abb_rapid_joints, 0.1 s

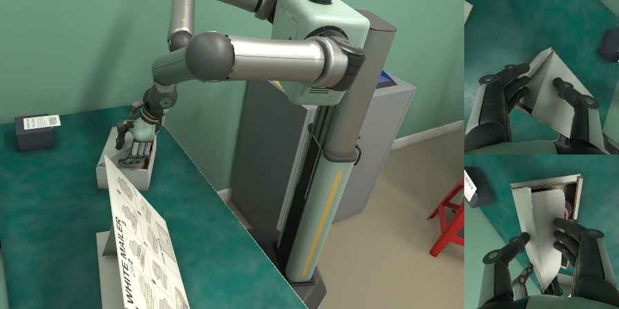R joints 105 9 -121 108 -66 -22 13, 548 -43 955, 46 -5 -88, -88 9 -47, 39, tips 0 -29 145, 23 27 146, 0 27 146, -23 27 146. L joints 101 24 -121 106 -52 -26 -67, 597 93 939, 49 -6 -87, 49 -80 33, 38, tips 0 28 145, 23 -28 146, 0 -28 146, -23 -28 147. Torso joints 793. Base. Camera 498 1056 1622, -19 -80 -57, -98 15 12
T_ROB_R: MoveAbsJ [104.5,9.5,-120.5,108.1,-65.6,-22.0,13.1], vmax, fine, tool0;
T_ROB_R: g_MoveTo 38.5;
T_ROB_R: Set_thumb [0.0,-28.8,144.6];
T_ROB_R: Set_index [23.0,27.4,146.4];
T_ROB_R: Set_middle [0.0,27.5,146.2];
T_ROB_R: Set_ring [-23.0,27.5,146.5];
T_ROB_L: MoveAbsJ [100.6,24.3,-121.4,106.3,-52.3,-26.3,-66.8], vmax, fine, tool0;
T_ROB_L: g_MoveTo 38.3;
T_ROB_L: Set_thumb [0.0,28.1,144.9];
T_ROB_L: Set_index [23.0,-27.8,146.4];
T_ROB_L: Set_middle [0.0,-27.9,146.4];
T_ROB_L: Set_ring [-23.0,-28.2,146.5];
Set_torso [792.9];
Set_base [0.0,0.0,0.0];

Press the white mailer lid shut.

T_ROB_R: MoveAbsJ [103.6,7.2,-122.4,109.6,-66.5,-27.7,17.5], vmax, fine, tool0;
T_ROB_R: g_MoveTo 38.3;
T_ROB_R: Set_thumb [0.0,-28.9,144.6];
T_ROB_R: Set_index [23.0,26.8,147.2];
T_ROB_R: Set_middle [0.0,26.5,147.2];
T_ROB_R: Set_ring [-23.0,26.8,146.3];
T_ROB_L: MoveAbsJ [99.6,24.8,-122.4,107.3,-50.6,-29.8,-67.2], vmax, fine, tool0;
T_ROB_L: g_MoveTo 37.2;
T_ROB_L: Set_thumb [0.0,27.1,144.8];
T_ROB_L: Set_index [23.0,-27.2,146.3];
T_ROB_L: Set_middle [0.0,-27.8,146.2];
T_ROB_L: Set_ring [-23.0,-25.3,145.9];
Set_base [0.1,0.1,0.0];
